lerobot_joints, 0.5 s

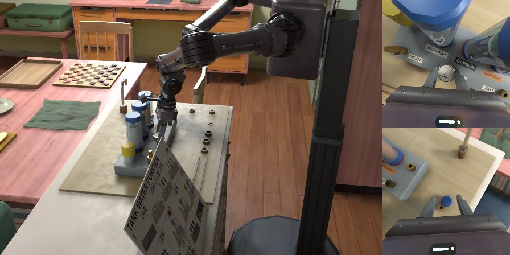R joints 91 30 -120 88 -31 -4 101, 589 -59 85, 34 36 -87, 72 -69 0, 52. L joints 98 52 -124 106 -61 -16 -9, 476 284 84, 19 13 -97, 48 -88 -2, 40. Torso joints 839. Base. Camera -102 1613 922, 28 -83 -49, -95 -32 0
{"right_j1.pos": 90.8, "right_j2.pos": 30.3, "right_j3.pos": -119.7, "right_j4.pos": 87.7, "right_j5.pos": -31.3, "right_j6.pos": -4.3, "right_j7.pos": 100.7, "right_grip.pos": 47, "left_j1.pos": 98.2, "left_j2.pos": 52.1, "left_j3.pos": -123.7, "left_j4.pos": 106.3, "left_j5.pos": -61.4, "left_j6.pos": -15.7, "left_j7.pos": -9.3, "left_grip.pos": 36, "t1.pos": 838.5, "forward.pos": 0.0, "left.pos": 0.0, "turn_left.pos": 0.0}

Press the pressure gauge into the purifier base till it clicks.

{"right_j1.pos": 86.5, "right_j2.pos": 29.1, "right_j3.pos": -120.2, "right_j4.pos": 84.6, "right_j5.pos": -28.4, "right_j6.pos": -5.6, "right_j7.pos": 98.9, "right_grip.pos": 47, "left_j1.pos": 98.3, "left_j2.pos": 52.1, "left_j3.pos": -123.6, "left_j4.pos": 105.8, "left_j5.pos": -61.6, "left_j6.pos": -14.8, "left_j7.pos": -9.7, "left_grip.pos": 27, "t1.pos": 838.8, "forward.pos": 0.0, "left.pos": 0.0, "turn_left.pos": 0.0}
